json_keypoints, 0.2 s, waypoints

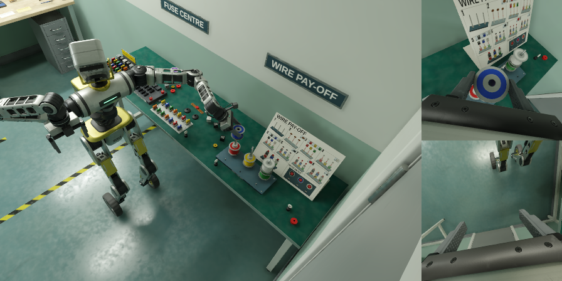R 296 -274 437, 0 0 -100, 0 100 0, 110. L 620 414 257, 53 46 -71, 66 -75 0, 68. Base. Camera 1166 -408 1315, -43 48 -77, 71 71 4
{"right": {"points": [296.2, -273.5, 556.8, 296.3, -338.6, 436.8, 296.5, -208.6, 436.7]}, "left": {"points": [556.0, 358.1, 342.3, 648.5, 380.9, 257.2, 590.7, 446.7, 257.0]}, "base": [0.0, 0.0, 0.000]}

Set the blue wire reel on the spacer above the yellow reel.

{"right": {"points": [295.7, -274.6, 556.6, 295.7, -339.6, 436.6, 295.9, -209.6, 436.6]}, "left": {"points": [632.2, 390.7, 327.0, 725.2, 400.9, 242.0, 683.9, 469.0, 242.3]}, "base": [0.4, 0.0, 0.000]}
